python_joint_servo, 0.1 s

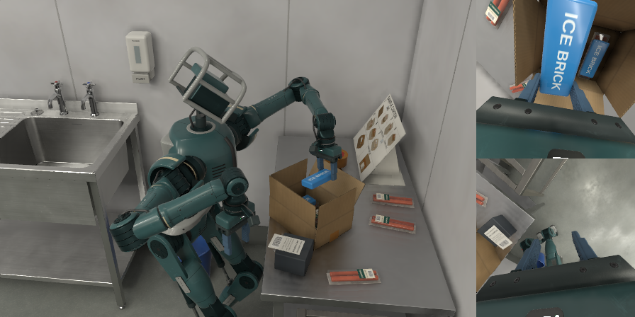R joints 129 76 -101 116 -69 110 58, 343 -348 303, 1 0 -100, -26 -96 0, 62. L joints 120 54 -110 114 -77 80 -60, 436 213 230, 15 -8 -99, -88 45 -17, 55. Torso joints 370. Base. Camera 806 -1215 1174, -40 76 -52, 89 45 -2
right.servo_j([2.257, 1.329, -1.759, 2.033, -1.211, 1.916, 1.018])
right.gripper.move(0.062)
left.servo_j([2.102, 0.943, -1.916, 1.988, -1.337, 1.389, -1.054])
left.gripper.move(0.055)
torso.move(0.370)
base.move(0.000, 0.000, 0.000)

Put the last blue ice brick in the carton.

right.servo_j([2.256, 1.328, -1.759, 2.032, -1.211, 1.916, 1.019])
left.servo_j([2.070, 0.940, -1.927, 1.990, -1.366, 1.358, -1.044])
left.gripper.move(0.045)
